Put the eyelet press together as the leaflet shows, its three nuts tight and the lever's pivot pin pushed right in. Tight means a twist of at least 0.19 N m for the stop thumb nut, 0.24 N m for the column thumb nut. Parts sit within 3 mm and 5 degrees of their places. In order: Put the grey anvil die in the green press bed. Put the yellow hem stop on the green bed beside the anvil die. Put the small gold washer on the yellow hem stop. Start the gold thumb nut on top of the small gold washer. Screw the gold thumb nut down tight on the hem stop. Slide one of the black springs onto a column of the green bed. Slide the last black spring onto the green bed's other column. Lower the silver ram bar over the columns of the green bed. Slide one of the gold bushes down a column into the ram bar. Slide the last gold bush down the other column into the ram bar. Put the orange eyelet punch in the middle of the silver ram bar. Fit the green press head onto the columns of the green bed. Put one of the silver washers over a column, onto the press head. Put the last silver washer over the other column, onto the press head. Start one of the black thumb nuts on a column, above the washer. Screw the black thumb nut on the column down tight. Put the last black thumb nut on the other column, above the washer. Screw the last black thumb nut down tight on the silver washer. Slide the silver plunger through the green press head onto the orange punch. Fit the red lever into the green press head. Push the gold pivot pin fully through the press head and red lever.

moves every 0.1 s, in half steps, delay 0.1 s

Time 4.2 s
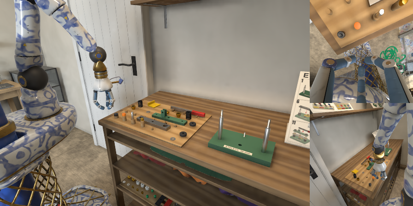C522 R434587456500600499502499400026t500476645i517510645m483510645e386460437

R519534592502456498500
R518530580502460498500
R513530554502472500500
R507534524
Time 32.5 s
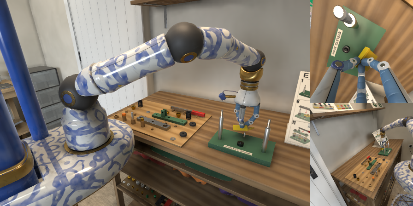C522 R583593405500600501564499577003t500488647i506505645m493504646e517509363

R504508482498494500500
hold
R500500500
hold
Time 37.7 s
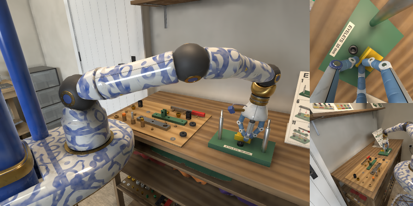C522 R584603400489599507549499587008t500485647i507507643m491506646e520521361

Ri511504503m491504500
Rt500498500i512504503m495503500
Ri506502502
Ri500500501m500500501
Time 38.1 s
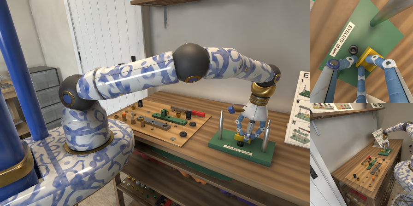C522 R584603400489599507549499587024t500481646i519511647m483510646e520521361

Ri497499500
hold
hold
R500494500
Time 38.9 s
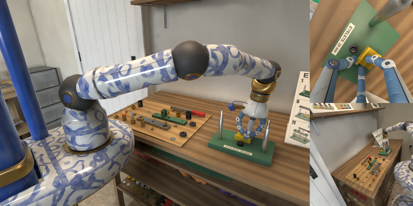C522 R584599400489599507549499587022t500481646i516510647m483510647e520518361

hold
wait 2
Ri501500500
Rt500491504i508504503m492504503
Rt500472506i525514506m475514506
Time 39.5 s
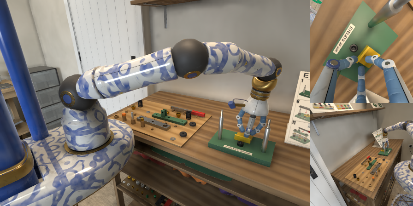C522 R584598400489599507549499587022t500481646i516510647m483510647e520518361

Rt500452503i542524503m458524502
Rt500452497i545526496m456526496
Rt500466494m469518494
Rt500483495i516509495
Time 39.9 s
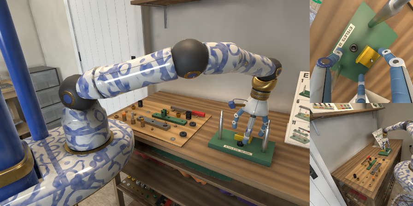C522 R584598400489599507549499587126t500429650i561535650m439535650e520518361

hold
hold
hold
R501494516502500498500
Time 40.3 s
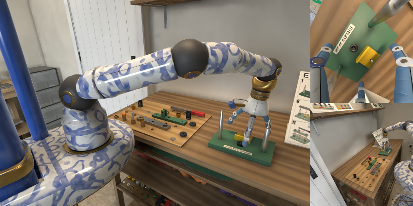C522 R584598400489599507549499587142t500418646i571541647m430541647e520518361

R502488537
R503482560503500497500
R504478577503502495500
R503476589504502493500
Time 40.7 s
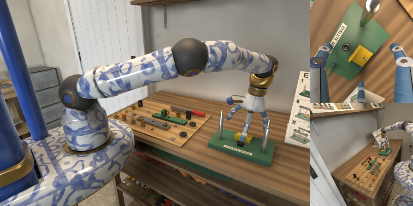C522 R585595410491599509549497587142t500418646i571541647m430541647e520517367

R504480597506502491500e506500548
R500488602506502491500e504504550
R494496603506502491500e503506552
R490498604506502491500
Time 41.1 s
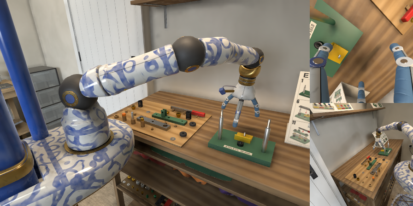C522 R586592429496599512550491586142t500418646i571541647m430541647e521517376

R486500603506502491500
R482500602506502491500
R478500600506502491500
R474498599506502491500
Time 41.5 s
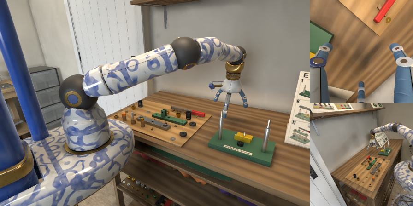C522 R582592454504599516551484585142t500418646i571541647m430541647e520518392

R470498600506502491500
R466500599506502493500e487506548
R463504594508502493500
R465514585508502493500
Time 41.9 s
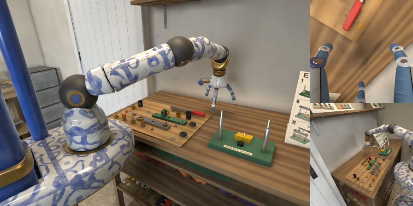C522 R575592476509598520551478583142t500418646i571541647m430541647e517519403

R468524573506502493500
R474526554503500495500
R482522535503500497500
R492512517
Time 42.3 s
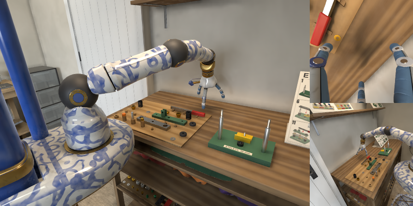C522 R569596490513596523551474582142t500418646i571541647m430541647e515520410

hold
hold
R500500498
R500502500
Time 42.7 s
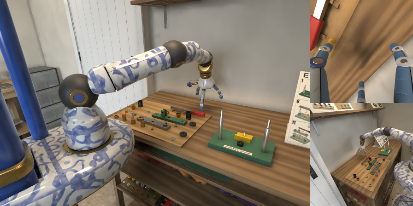C522 R568598492514596524551472582142t500418646i571541647m430541647e514521411

R498508500
R498514500
R498516500
R496514501
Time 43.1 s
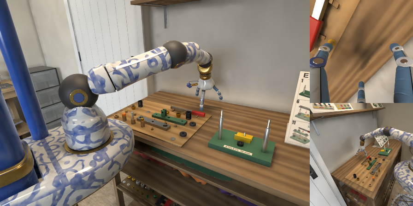C522 R568600492514596524551472581142t500418646i571541647m430541647e515522411

hold
hold
hold
R500500500
hold
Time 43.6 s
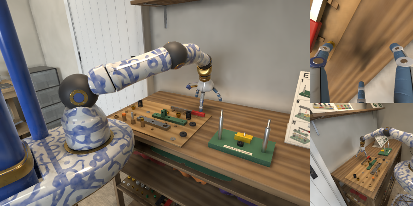C522 R568601492514596524551472582142t500418646i571541647m430541647e515522411

R500504500498500500500
R500508500
R500508500
R500506500500500498500
R500506500
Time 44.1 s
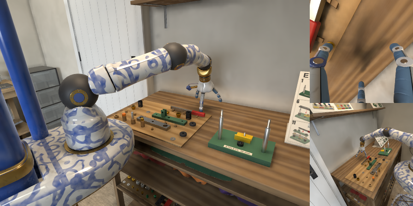C522 R568603492514596523551473582142t500418646i571541647m430541647e515523412

R500506500
R500506500
R500506500
R498506500
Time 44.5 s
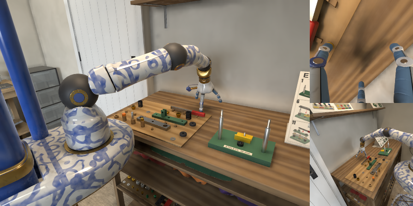C522 R568604492515596523551472582142t500418646i571541647m430541647e515524412

R500500500
hold
hold
hold
hold
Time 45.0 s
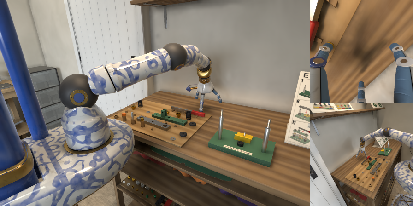C522 R568604492515596523551473582142t500418646i571541647m430541647e515524412

Rt500501501
hold
R500502500
R500504498
R505504495
R508504491
R510504490
R513504488
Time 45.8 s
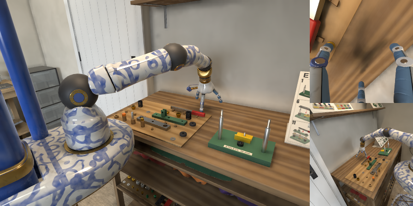C522 R568604491515596522551473582142t500419647i571541647m430541647e515524412

R513504488t500500499
R510502490
R510500490
R510500490t500499500
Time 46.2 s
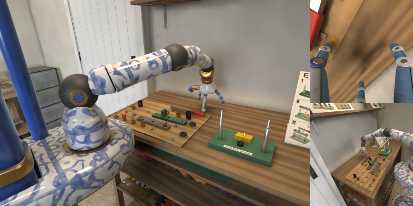C522 R570605489515596523551473582142t500419646i571541647m430541647e516524410

R508500491
R508500491
R510500490
R510500490
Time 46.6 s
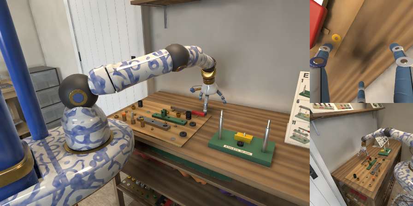C522 R573604487515596523551473582142t500418646i571541647m430541647e516524409

R510500490
R510500490
R510500490
R508496491
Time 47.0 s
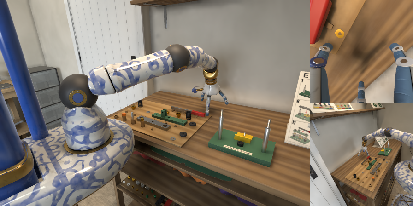C522 R575604484515596523551473582142t500418646i571541647m430541647e517525408

R503484497
R500472500
R500464500
R500468498
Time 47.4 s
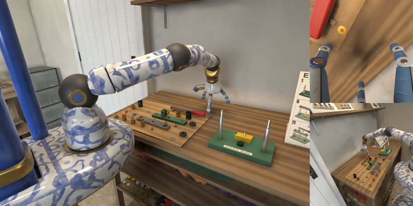C522 R576600484515596523551472582142t500418646i571541647m430541647e516522407

R500482498
hold
hold
hold
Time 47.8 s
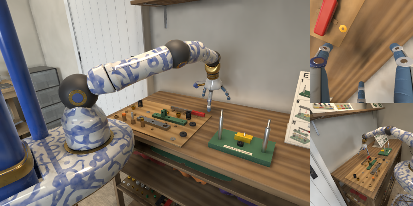C522 R576597484515596523551472582142t500418646i571541647m430541647e516521407

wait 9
R492502498494488499500t500505500i496498500m503498500
R483506494490474500500t500511500i491495500m508495500
R472510490484458499500t500512500i490494500m509494500
R464514486480446498500t500510500i491495500m509495500
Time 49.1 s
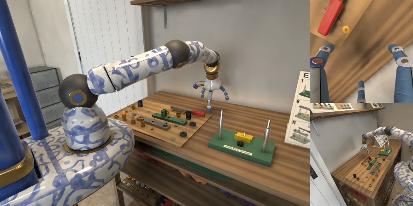C522 R573598483513597520539477589132t500426647i564537647m436537647e516521407

R460516485477436501500t500507500i491495500m509495500e501512506
R458516485477432503500t500505500i491495500m509495500
R460516485480436506500t500505500i491494500m509495500
R462514486482442506500t500506500i491494500m509495500
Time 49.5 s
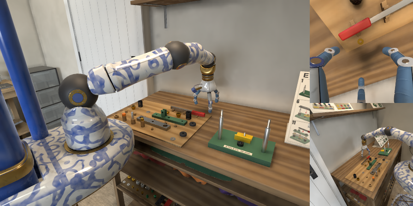C522 R564602479505600508492492599109t500436647i553531647m447531647e516522408

R470512489487454505500t500507500i491494500m509495500
R479508493491468504500t500508500i490495500m509495500
R489504496495484503500t500508500i490495497m509495498
Rt500508500i490494493m510494494
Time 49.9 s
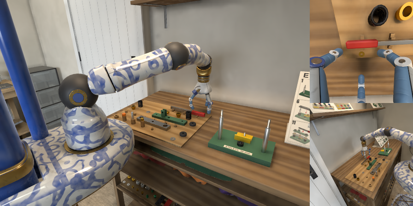C522 R558604477501600500462500592086t500445647i542524647m458524647e516523409

Rt500508500i490494489m510494490
R500498500500500500500t500509498i490494489m511494488
Rt500511493i490495493m510494492
Rt500512489i491495496m509495495
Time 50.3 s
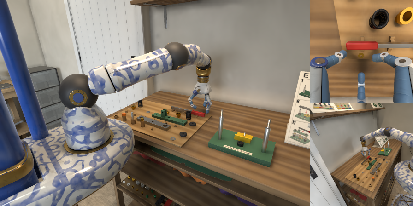C522 R558604476500600500461500592060t500454646i529517636m470517637e516523410

Rt500512489i494497499m508495499
Rt500510492i495497499m505497499
Rt500508497i496498500m504498500
Rt500506499
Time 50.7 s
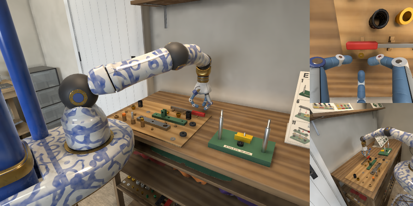C522 R558604476500600500461500592034t500471633i520512633m480511633e516523410

Rt500505500m502499500
Rt500504500
Rt500504499i498499499m502499499
Rt500501500i500499500m500500499
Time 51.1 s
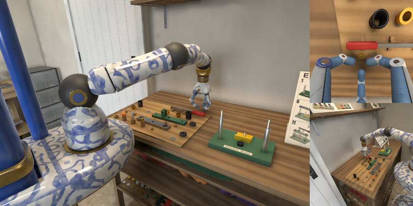C522 R558604476500600500461500592027t500477633i518511633m482510633e516523410

R500502498t500501500i501500500m499500500
R500510498502498498500t500501500i501500500m499500500
R500518498504498499500
R502522500
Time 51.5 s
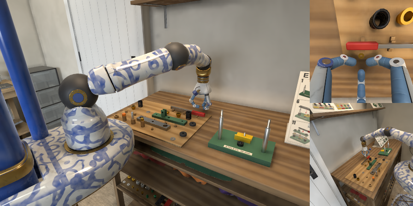C522 R558605476501600500461500592026t500479633i518510632m482510632e516523409

R500524500
R500524500
R500518500
R500510500
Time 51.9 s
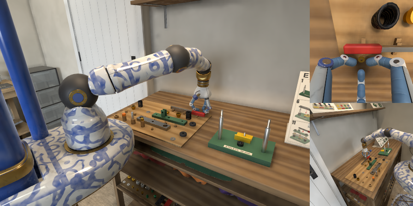C522 R558611476501600502460499592025t500479632i518510632m482510632e517526409

hold
hold
hold
R500502502
R498504502
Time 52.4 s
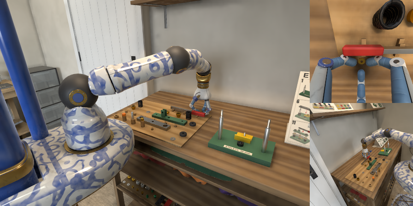C522 R558612476501600502460499592025t500479632i518510632m482510632e517526409

R498506500
R500506500500498498500
R500506500
R498506500500500500500
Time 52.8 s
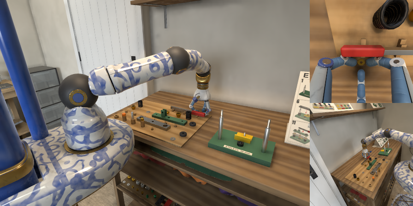C522 R558613477501600502460499591025t500479632i518510632m482510632e517526409

R500504498
R500504498
R500504500i500499501e503508497
R500500500t500500501
